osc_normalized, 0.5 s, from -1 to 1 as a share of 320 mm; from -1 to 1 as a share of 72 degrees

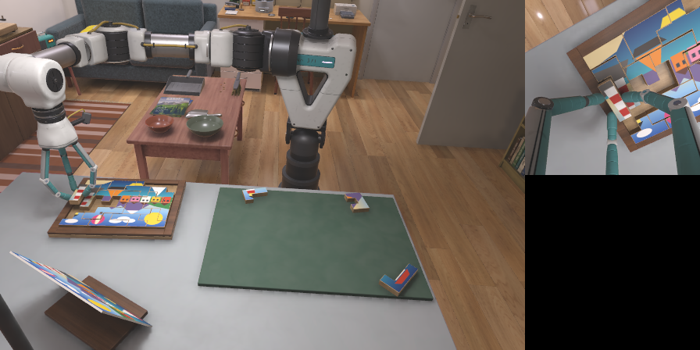R 514 -537 47, 0 0 -100, 74 67 0, 27, tips 0 -20 199, 19 11 199, -16 8 199. Base. Camera 1127 24 615, -81 -13 -58, -18 98 4

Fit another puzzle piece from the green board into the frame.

[-0.006, 0.000, -0.020, 0.000, 0.001, -0.007, 0.87, 0.000, 0.000, 0.000, 0.000, 0.000, 0.000, 0.000, 0.000, 0.000, 0.000, 0.000, 0.000]
